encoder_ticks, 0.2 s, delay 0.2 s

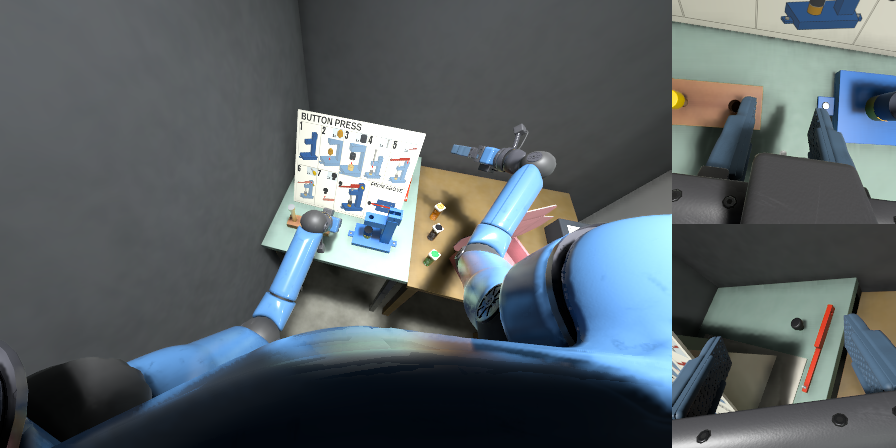R joints 48 34 78 53 -80 148, 632 -562 305, 84 24 -49, 4 -92 -38, 94. L joints -32 11 93 0 -69 2, 545 -76 118, 48 -30 -82, -50 -87 3, 46. Torso joints 803. Base. Camera 97 -12 859, 50 -9 -86, -17 -99 0
2590,2432,2934,2647,1141,3735,94,1684,2171,3103,2051,1264,2075,46,803,0,0,2048

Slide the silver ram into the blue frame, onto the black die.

2590,2432,2935,2647,1141,3735,94,1797,2243,3093,2061,1105,2047,46,803,0,0,2048
